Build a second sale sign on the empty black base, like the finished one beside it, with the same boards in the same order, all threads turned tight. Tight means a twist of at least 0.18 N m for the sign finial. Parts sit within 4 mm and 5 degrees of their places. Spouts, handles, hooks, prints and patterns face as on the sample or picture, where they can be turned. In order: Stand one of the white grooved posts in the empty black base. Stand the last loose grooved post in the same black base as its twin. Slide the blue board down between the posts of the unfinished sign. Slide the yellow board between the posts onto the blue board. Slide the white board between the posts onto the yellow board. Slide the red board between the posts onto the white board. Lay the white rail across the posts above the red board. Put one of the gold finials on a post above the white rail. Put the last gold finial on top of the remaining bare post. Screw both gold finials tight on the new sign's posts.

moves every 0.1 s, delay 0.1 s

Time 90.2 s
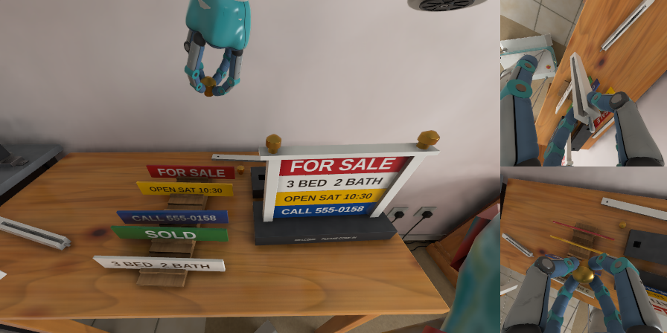C540 R486520328465589529577545455021t500483622i517500623m500518623r483500623e575484333 L407520270506598520404500529017t500515623i575500622m500484624r425500622e377486197 E466540

L500499501 B500495450
B499494444
B499492439
R501499499 B500490434
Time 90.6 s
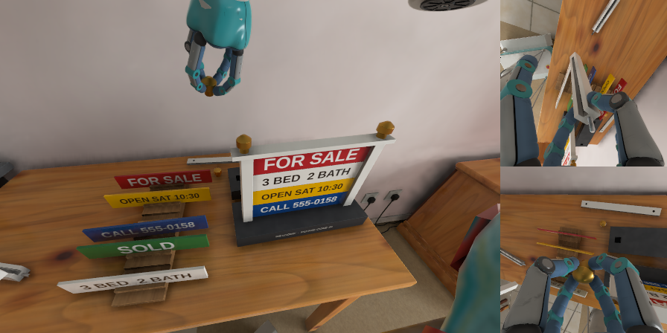C540 R486520328465589529577545455021t500483622i517500623m500518623r483500623e577484332 L407520271506598519404500529017t500515623i575500622m500484624r425500622e377486199 E466540

L501499501 B500488432
B498486431
R500498500 B497484428
L500498499 B497480425
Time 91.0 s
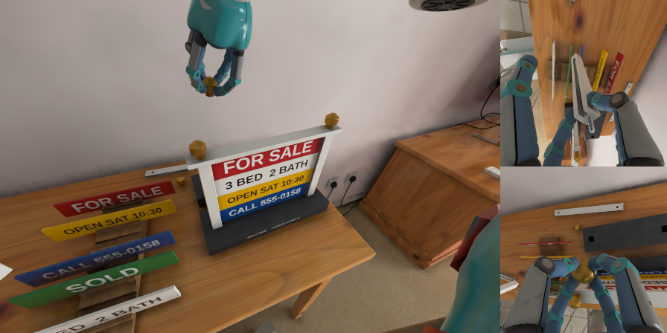C540 R486520328465589529577545455021t500483622i517500623m500518623r483500623e574484333 L407520271506598519404500529017t500515623i575500622m500484624r425500622e378486195 E466540

B497478422
B496475422
B496472422
B497469420
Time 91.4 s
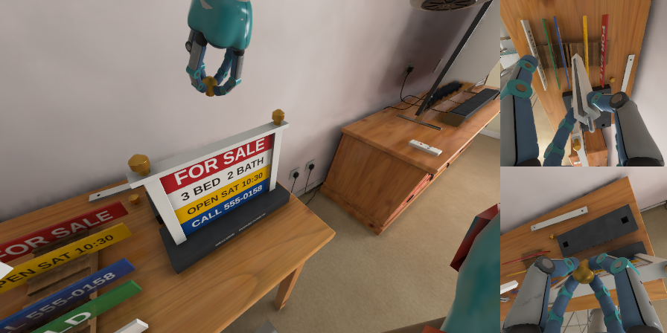C540 R486520328465589529577545455021t500483622i517500623m500518623r483500623e578484331 L407520271506598519404500529017t500515623i575500622m500484624r425500622e377486200 E466540

R501499500 B498466421
L501499502 B498464425
B499461423
R500498498501500499500 B501459420
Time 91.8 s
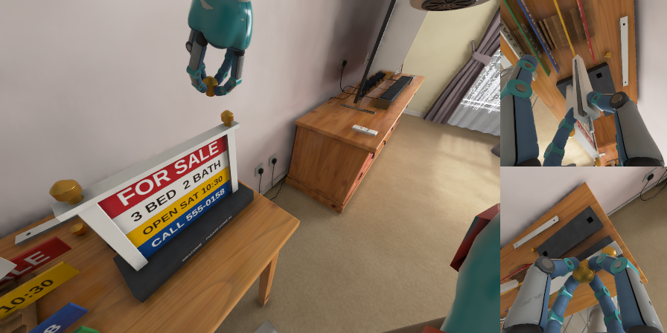C540 R486520328465589529577545455021t500483622i517500623m500518623r483500623e574484333 L407520271506598519404500529017t500515623i575500622m500484624r425500622e378486195 E466540

B504456423
R501500503 B506454437
B507453454
R498497497 B506451467
